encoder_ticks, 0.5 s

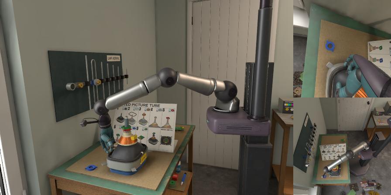R joints -28 75 -17 39 10 73 62, 641 257 100, -49 29 -82, 55 -63 -55, 35, tips 15 12 111, 15 81 111, 6 43 74, -10 40 66, -21 39 59. Torso joints 761. Base. Camera 243 1130 552, 22 -96 -18, -98 -22 -3
1725,2897,1859,2494,2160,2883,2759,35,15,12,111,15,81,111,6,43,74,-10,40,66,-21,39,59,761,0,0,2048

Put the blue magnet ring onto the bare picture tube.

1673,2888,1800,2540,2120,2747,2839,35,15,12,111,15,82,112,6,44,75,-10,40,66,-21,40,59,761,0,0,2048
